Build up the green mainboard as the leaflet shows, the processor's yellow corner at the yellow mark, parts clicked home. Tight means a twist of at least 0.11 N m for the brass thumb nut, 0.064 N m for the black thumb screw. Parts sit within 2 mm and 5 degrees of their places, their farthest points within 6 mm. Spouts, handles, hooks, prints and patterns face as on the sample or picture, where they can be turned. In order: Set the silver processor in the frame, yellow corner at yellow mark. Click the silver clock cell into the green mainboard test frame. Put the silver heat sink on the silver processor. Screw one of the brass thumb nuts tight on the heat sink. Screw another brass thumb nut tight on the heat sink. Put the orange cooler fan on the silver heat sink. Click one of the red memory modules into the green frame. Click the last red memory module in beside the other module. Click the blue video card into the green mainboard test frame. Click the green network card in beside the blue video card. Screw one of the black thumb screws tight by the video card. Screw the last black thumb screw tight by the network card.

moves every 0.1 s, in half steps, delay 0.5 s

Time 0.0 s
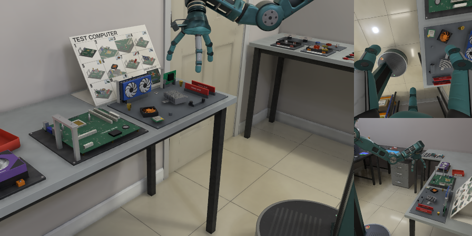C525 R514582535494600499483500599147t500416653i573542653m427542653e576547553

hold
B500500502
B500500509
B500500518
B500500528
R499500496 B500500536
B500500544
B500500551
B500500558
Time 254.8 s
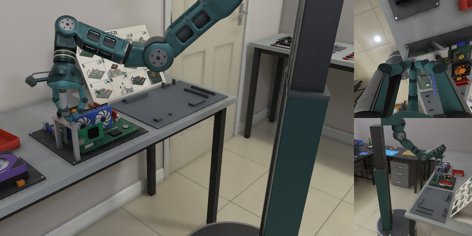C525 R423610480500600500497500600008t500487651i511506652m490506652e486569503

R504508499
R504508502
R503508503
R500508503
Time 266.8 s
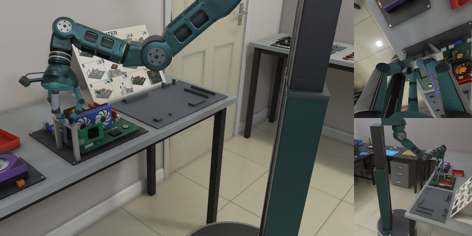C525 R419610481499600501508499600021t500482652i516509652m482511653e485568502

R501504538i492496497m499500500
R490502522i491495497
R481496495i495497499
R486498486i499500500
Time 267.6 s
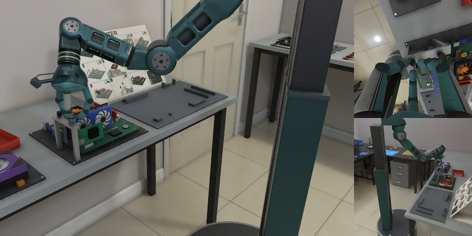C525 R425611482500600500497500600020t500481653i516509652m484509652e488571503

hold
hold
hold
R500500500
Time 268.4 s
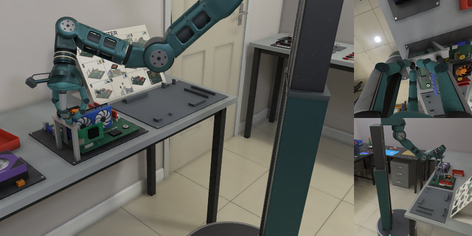C525 R423610480500600500497500600019t500481652i515509653m484509652e486569503

R500500500
Rt500505500i495497499m504498500
Rt500505500m504498500
Rt500502499i497498498m502499499
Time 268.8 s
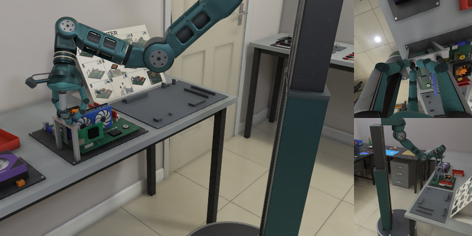C525 R423610480500600500497500600019t500481652i515509653m484509652e487569503

Rt500509495i487493493m511494493
Rt500515491i479488486m520489487
Rt500519489i475486482m523487484
R501498502500520500500t500514492i480489487m518489488
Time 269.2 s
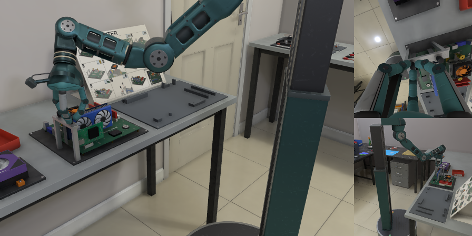C525 R423610480500600500497500600011t500486653i511507653m487508653e487569503

R501498502500550500500t500512493i483490489m516491490
R501498502500566500500
R501498502500570500500t500514493i482489488m517490489
R501498502501570502500t500516491i480488486m520489487
R501498502501570502500t500518490i477487484m522487485
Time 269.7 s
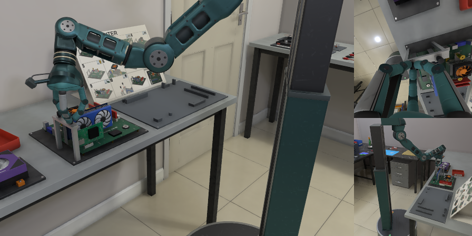C525 R423611480500600500497500600007t500488652i510506652m488507652e487569503

R500498500500550500500
R500498500500522500500
hold
hold
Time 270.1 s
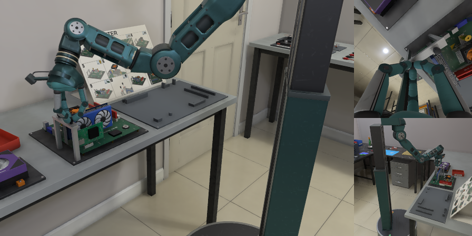C525 R423611480500600500540500592008t500488652i510506652m489507652e492574502

Rt500512494i485491491m515491491
Rt500503499i496498498m504498498
Rt500499500i501500500m499500500
Rt500499500i501501500
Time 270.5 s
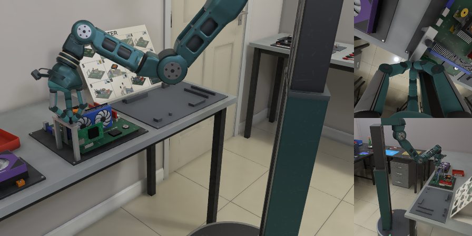C525 R423611480500600500569500572007t500488652i509505652m488507652e496577501

Rt500498499i502501499m499500499
Rt500498499i502501499m499501499
Rt500495500i506504500m496502500
Ri506504500m496502500
Ri505503501m498501501
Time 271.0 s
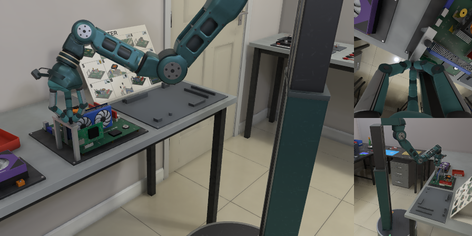C525 R423610480500600500569500572011t500486653i510506652m486508652e496577501

hold
hold
hold
hold
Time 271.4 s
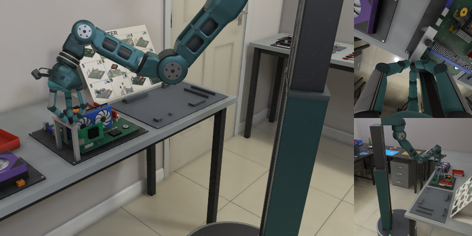C525 R423610480500600500570500572018t500482652i514508652m484509652e496577501

hold
R501484502t500496500i503502500m497502500
R506466500498500504500t500490500i508505500m492505500
R524446504497500518500t500486500i512507500m487507500
R545434507494500534500t500483500i515509500m485509500
R559434511491500542500t500485500i514508500m486508500
R561442511489500543500
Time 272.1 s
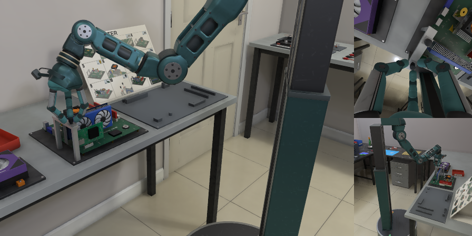C525 R423610480500600500570500572023t500480652i517510653m483510653e496577501

R552456509491500536500
R536470506493500526500t500499500
R524482504496500517500
R517490501496500511500
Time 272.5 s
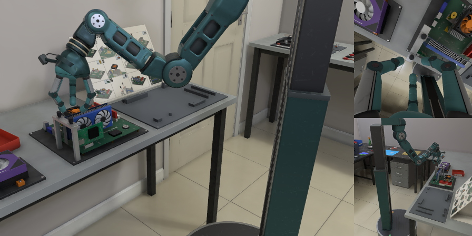C525 R427600481486599498569511572049t500466652i528516653m472516653e502581502

R510496502498500507500
R507502502500500506500
R503502500
hold
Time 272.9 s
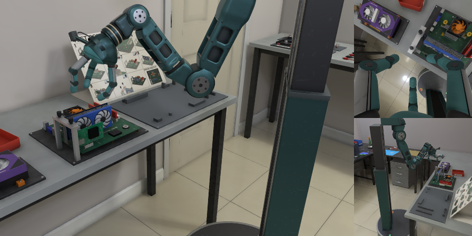C525 R438589483459591491562535570069t500457652i537522653m463521653e518590504

hold
hold
hold
hold
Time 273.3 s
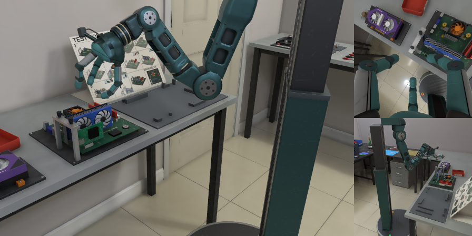C525 R440588483453588490560540569070t500457652i538522653m463522653e524591505

hold
hold
hold
hold
